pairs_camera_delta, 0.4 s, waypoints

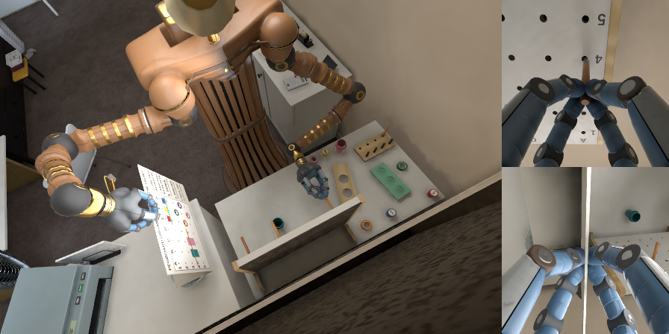R -335 161 868, 35 29 89, 89 18 -41, 3, tips 0 -11 178, 12 0 178, 0 12 178, -11 0 178. L 345 132 1220, 43 78 -44, 74 -2 68, 8, tips 0 13 179, 13 -1 179, 0 -14 180, -14 0 179. Base. Camera 2141, -17 -40 -90

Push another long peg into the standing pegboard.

R: position x=+0 y=+0 z=-1 grip=-3 thumb thumb_x=+1 thumb_y=+18 thumb_z=-12 index index_x=-18 index_y=-11 index_z=-12 middle middle_x=-10 middle_y=-18 middle_z=-12 ring ring_x=+20 ring_y=+6 ring_z=-13 | L: position x=+4 y=+8 z=+1 rotation rx=-1.5 ry=+1.4 rz=+1.1 grip=-8 thumb thumb_x=+0 thumb_y=-4 thumb_z=-2 index index_x=-5 index_y=+0 index_z=-3 middle middle_x=+0 middle_y=+6 middle_z=-3 ring ring_x=+5 ring_y=+0 ring_z=-2 | base forward=+0 left=+0 turn_left=+0.0
